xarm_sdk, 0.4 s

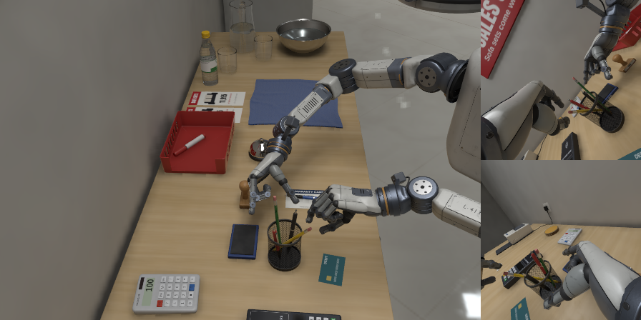R 505 -291 112, 32 80 -52, 94 -34 5, 70, tips 15 -12 123, 15 104 124, 7 43 74, -10 40 66, -21 39 59. L 505 -144 163, 58 -29 -76, -39 72 -58, 11, tips 15 -28 124, 15 -65 126, 6 -44 74, -10 -40 66, -22 -39 60. Camera 1027 299 888, -46 -63 -63, -78 63 -5
right.set_servo_cartesian([504.5, -290.7, 112.0, 174.6, -58.8, 74.5])
right.set_gripper_position(622)
right.move_thumb(15.0, -11.7, 123.1)
right.move_index(15.3, 103.7, 124.4)
right.move_middle(6.6, 43.5, 73.7)
right.move_ring(-9.7, 40.4, 66.4)
right.move_little(-21.0, 39.0, 59.4)
left.set_servo_cartesian([504.6, -144.4, 163.2, -142.5, 17.7, -138.3])
left.set_gripper_position(99)
left.move_thumb(14.8, -28.1, 124.4)
left.move_index(15.3, -65.1, 125.8)
left.move_middle(6.2, -43.6, 74.1)
left.move_ring(-9.8, -40.4, 65.6)
left.move_little(-21.5, -39.1, 59.6)

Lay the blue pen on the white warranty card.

right.set_servo_cartesian([504.6, -290.6, 111.1, 174.6, -58.8, 74.5])
right.set_gripper_position(621)
right.move_thumb(14.8, -11.9, 123.0)
right.move_index(15.2, 105.8, 124.2)
right.move_middle(6.5, 43.3, 73.1)
right.move_little(-20.8, 39.0, 59.4)
left.set_servo_cartesian([506.0, -146.3, 160.8, -142.5, 17.9, -138.3])
left.set_gripper_position(100)
left.move_thumb(14.9, -28.0, 124.4)
left.move_index(15.2, -65.5, 125.8)
left.move_middle(6.1, -43.5, 74.0)
left.move_ring(-9.9, -40.4, 65.7)
left.move_little(-21.0, -38.9, 58.9)
